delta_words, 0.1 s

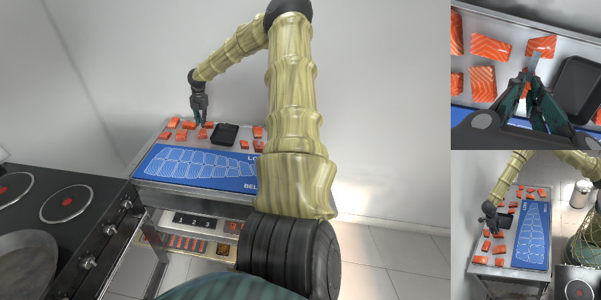R -131 538 868, -1 100 1, 97 1 -24, 13. Base. Head -59 40. Camera 624, 0 65 76, 100 0 0

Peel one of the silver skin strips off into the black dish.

R right 60 down 2 near 19 tipaway 0 close 3 B500500500
